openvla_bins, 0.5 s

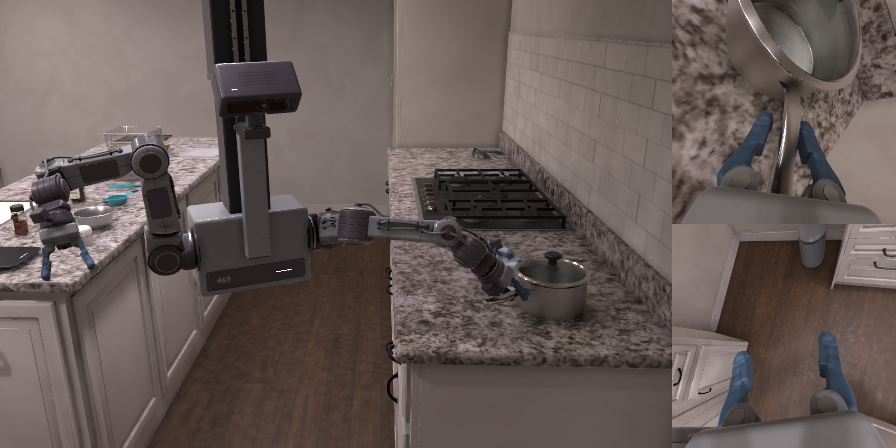R -550 93 1248, 33 91 -26, -92 24 -32, 72. L 433 169 1452, 72 59 38, 54 -12 -83, 24. Base. Camera 701, -2 -95 -32

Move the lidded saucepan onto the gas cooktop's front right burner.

128 128 128 128 128 128 255 118 120 149 180 150 161 85 128 128 128
